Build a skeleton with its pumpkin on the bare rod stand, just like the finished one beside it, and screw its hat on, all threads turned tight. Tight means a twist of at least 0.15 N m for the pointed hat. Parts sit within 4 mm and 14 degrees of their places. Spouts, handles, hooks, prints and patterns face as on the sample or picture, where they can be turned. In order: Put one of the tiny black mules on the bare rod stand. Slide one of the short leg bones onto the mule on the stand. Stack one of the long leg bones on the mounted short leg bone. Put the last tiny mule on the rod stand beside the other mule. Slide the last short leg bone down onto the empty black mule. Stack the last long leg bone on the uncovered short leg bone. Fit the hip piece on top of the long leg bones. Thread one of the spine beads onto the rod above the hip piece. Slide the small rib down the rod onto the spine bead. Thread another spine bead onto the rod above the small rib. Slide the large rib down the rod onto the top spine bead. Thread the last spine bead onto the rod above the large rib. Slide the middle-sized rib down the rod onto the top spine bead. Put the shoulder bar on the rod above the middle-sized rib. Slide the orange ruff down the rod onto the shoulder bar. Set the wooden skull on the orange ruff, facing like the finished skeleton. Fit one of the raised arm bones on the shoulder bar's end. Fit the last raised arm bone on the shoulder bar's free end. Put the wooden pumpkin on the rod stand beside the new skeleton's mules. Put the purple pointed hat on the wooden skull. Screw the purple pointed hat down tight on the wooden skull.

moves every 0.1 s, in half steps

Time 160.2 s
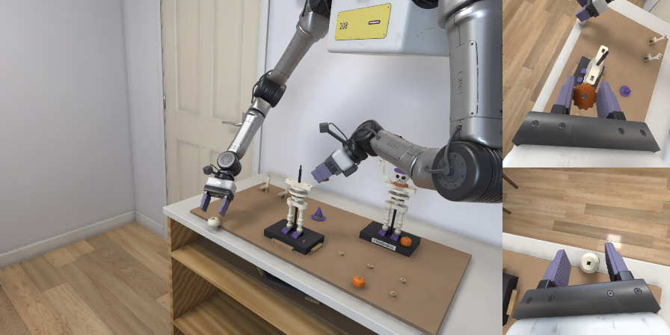C518 R472624497474571434407500536058e518529569 L550578473436570531543500590038e594541380

L444456561
L451474550
L461494533
L478506515
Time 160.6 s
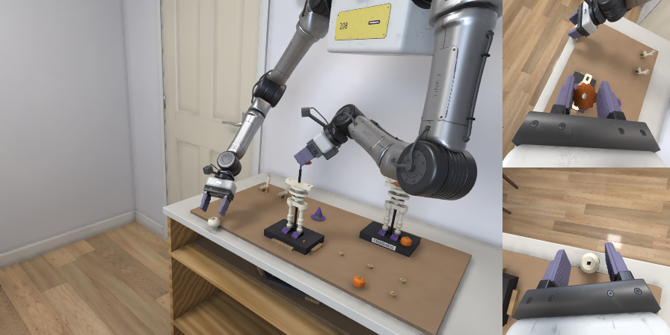C518 R472623497474571434407500536058e518529569 L539570485436570531543500590038e585544391

L491504505
L498502500
hold
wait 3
L500502500
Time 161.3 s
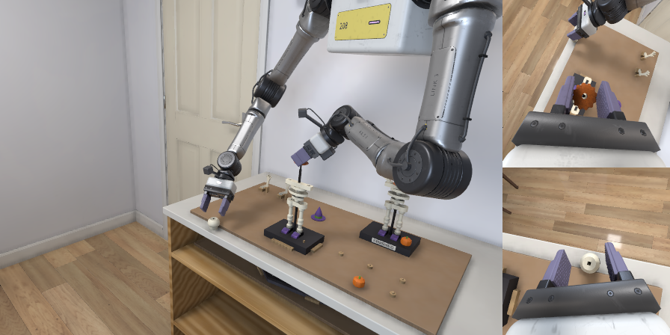C518 R472623497475571434407500536058e518529569 L537571486436570531543500590038e584545392

hold
L500506500
L500510500
L502512500
